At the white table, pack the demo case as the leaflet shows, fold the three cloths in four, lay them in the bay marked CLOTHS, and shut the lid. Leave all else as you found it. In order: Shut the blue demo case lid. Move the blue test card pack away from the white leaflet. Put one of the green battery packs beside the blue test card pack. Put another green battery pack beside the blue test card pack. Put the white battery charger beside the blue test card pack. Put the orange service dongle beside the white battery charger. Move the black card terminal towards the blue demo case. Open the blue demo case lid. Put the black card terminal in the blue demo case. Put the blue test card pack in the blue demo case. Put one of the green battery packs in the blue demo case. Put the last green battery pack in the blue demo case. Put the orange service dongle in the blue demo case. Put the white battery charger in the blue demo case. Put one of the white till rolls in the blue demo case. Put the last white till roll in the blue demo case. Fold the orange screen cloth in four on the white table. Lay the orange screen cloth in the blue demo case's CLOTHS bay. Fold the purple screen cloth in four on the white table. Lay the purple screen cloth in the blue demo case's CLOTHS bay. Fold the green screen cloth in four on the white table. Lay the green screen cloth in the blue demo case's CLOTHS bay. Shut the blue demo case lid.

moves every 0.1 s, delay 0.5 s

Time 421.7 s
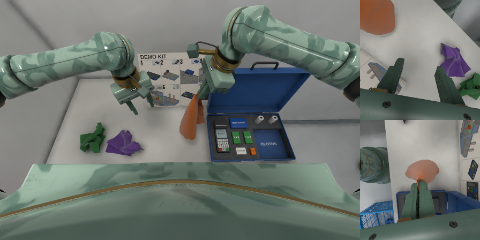C563 R517596319470595495485500599002e602555297 L469611316513598487414505450052e394557296 E500563

R502500496500503499500 L499513497494485492500
R502500496500503499500 L500514497495485491503
R502501496500503499500 L500515498496485490500
R502501496500503499500 L500514498496486490500
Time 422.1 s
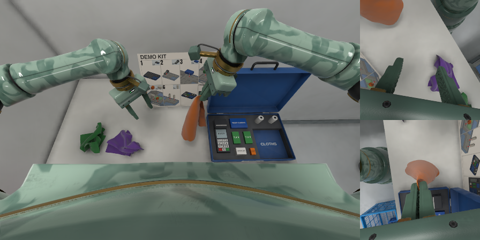C563 R519596317471596497489500599002e603555296 L468616315522595480429502430055e391560292 E500563

R502500497 L500514498496486490500
R502500497500502499500 L500514497496486490500
R501500496500503499500 L501514497496486490500
R501500496 L501514498496486489500
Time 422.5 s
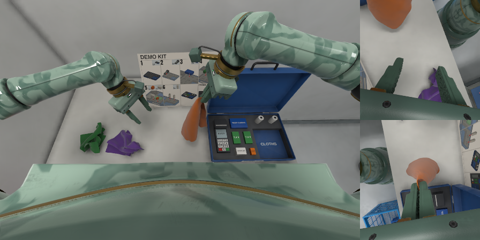C563 R519596316472596498493500600002e604554296 L467621314536591478445501417055e387565285 E500563

R502500497500502500500 L502514498497487488500
L503513499498488488500
R501501498 L504513498499488487500
L504512498499490487500
